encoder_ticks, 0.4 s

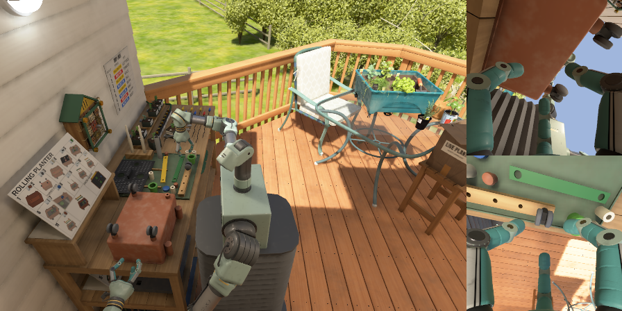R joints 136 95 -123 95 -138 128 -112, 323 -613 982, 1 0 -100, -40 -92 -1, 58, tips 0 -37 147, 32 18 146, -32 19 146. L joints 35 28 -31 70 -81 97 -58, 498 79 902, -12 -99 -1, 86 -11 50, 62, tips 0 39 147, 34 -19 146, -34 -19 146. Torso joints 354. Base. Camera 110 756 1999, -5 -79 -61, -100 6 1
3595,3131,646,3125,473,3504,777,58,0,-37,147,32,18,146,-32,19,146,2445,2364,1692,2845,1121,3152,1385,62,0,39,147,34,-19,146,-34,-19,146,354,0,0,2048

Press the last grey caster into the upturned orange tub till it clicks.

3496,3175,625,3150,547,3329,1004,58,0,-37,146,32,18,146,-32,19,146,2445,2363,1692,2843,1121,3153,1383,62,0,39,146,34,-20,146,-34,-20,146,354,0,0,2048
